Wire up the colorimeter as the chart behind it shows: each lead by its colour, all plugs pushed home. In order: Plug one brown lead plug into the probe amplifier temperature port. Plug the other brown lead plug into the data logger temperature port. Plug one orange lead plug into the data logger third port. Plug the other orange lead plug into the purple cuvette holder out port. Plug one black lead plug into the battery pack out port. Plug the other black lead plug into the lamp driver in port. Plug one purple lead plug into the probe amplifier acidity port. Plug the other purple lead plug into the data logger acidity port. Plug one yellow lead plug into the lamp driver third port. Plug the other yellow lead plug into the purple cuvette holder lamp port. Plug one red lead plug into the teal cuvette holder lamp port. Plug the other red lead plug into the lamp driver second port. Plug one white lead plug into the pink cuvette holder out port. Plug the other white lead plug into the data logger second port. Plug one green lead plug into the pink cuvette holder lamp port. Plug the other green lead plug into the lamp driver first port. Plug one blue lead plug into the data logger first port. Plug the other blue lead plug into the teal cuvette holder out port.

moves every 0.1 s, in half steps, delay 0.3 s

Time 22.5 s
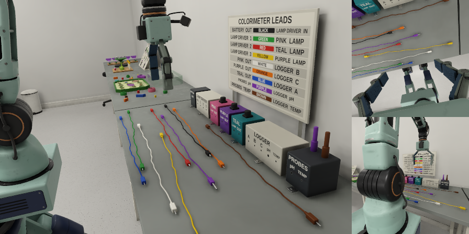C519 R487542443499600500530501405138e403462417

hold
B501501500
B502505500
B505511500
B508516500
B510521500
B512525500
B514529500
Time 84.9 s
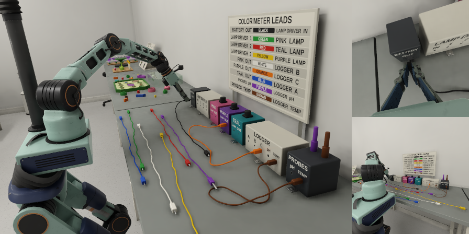C519 R505607633549586515528501404013e425520552

R523500506
R528500509
R529500508
R528500509
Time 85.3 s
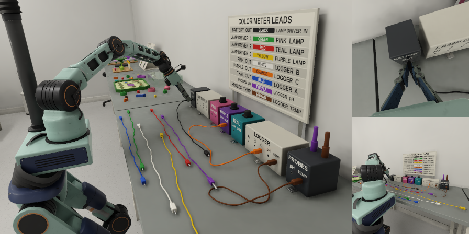C519 R508607633548586514527501404013e428523552

hold
R525500507503500495500
hold
hold
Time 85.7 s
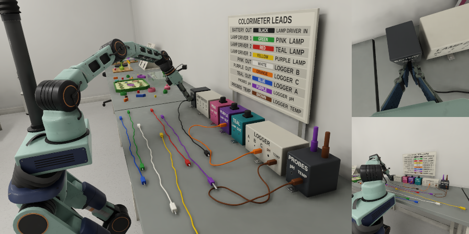C519 R509607633547587513527500404013e431526552

R514500504
R502498501
R500498500
R500498500501500498517
hold
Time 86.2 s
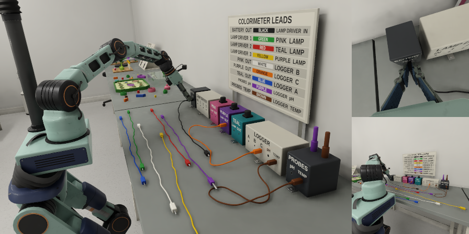C519 R509607633548587514527500404013e430525552

hold
hold
hold
hold
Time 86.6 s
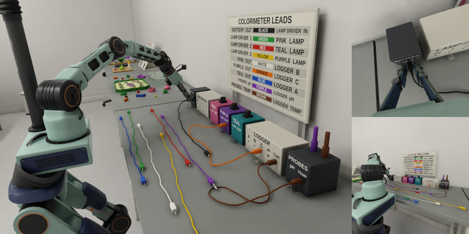C519 R509607633549586514527501404030e429523552

R498492499
R493480498
R484462494
R478452483498502501500
R482452466499508502500
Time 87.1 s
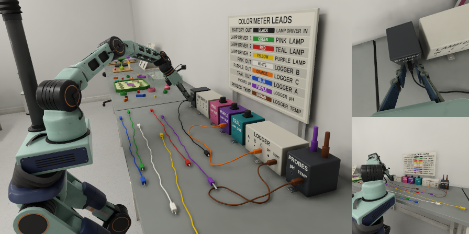C519 R509606633549586514527501404030e428523552

R486460446501514502500
R498476421501522502500
R505492405499526502500
R510502393497530503500
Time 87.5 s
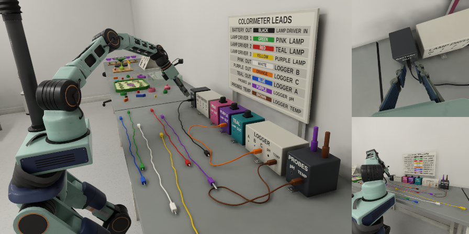C519 R505597629549586513525501403030e424513549

R511504390499532502500
R513504388499532502500e482468480
R513504388499532502500
R511504390499532504500
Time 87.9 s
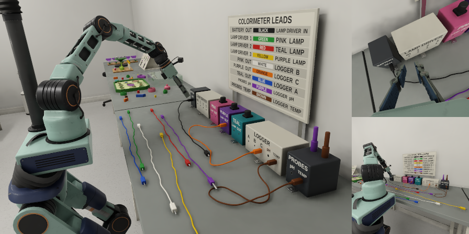C519 R506594610550587504507501400030e419501544

R513506390499532504500
R514506392499530502500
R511504390499532502500
R511504388499532502500
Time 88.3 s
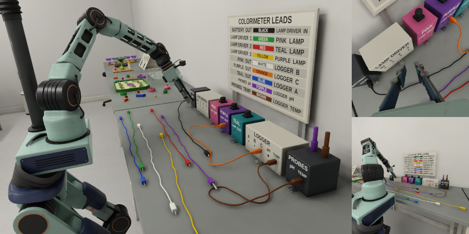C519 R508595585547588493483501402030e416493539

R511504388499532502500
R510504393501530502500
R512504392501530502500
R513504388501532504500
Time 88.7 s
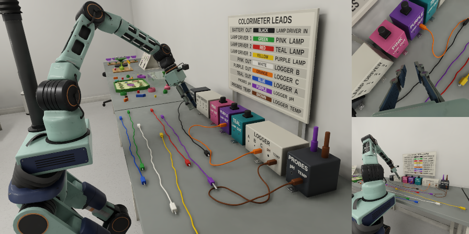C519 R511596561543589482460501408030e417489534

R511504390501532504500
R511504388501532502500
R511504390501530502500
R511504390501530502500
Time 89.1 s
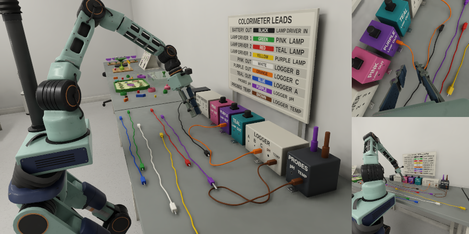C519 R514597537536590474440501420030e420485529

R512504392501530502500
R510508399501530502500
R510512407501530502500
R508520422500528500500
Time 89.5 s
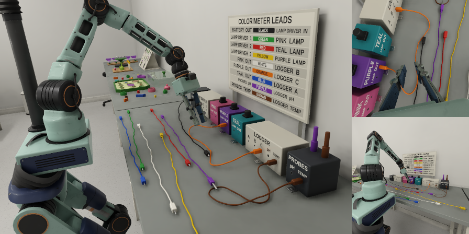C519 R516598515528590468425500434030e426483525

R505528438500526500500
R504530457500524500500
R504528472500520500500
R501522483498512501500
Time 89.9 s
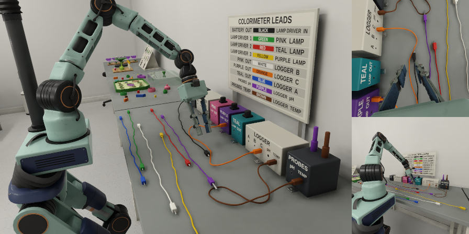C519 R519601492518591463411500455030e435485521

R499514488498508501500
R501506496
hold
hold
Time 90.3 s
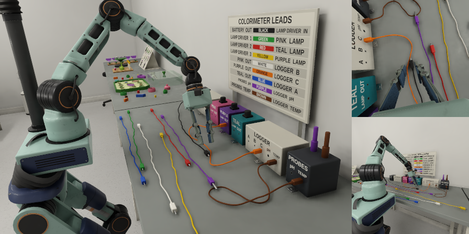C519 R520606485513591461405499468030e441490523

hold
R501506498499502498500
R501512496
R501522496500502500500
R501526498
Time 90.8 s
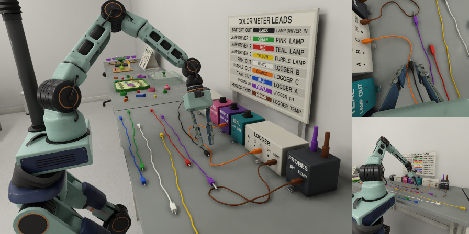C519 R520607484512591460404499471030e442491523

R502524499
R500518500
hold
hold
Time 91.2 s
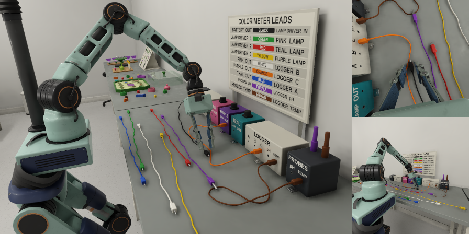C519 R520612483511591459404500472030e444493524

R500500500502500499470
hold
hold
hold
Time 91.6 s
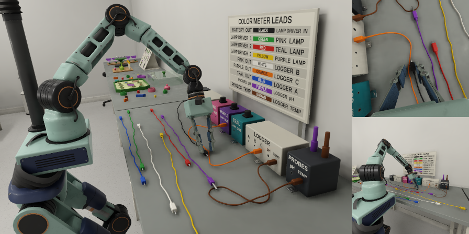C519 R520614483511591459404500472030e445494524

hold
hold
hold
hold
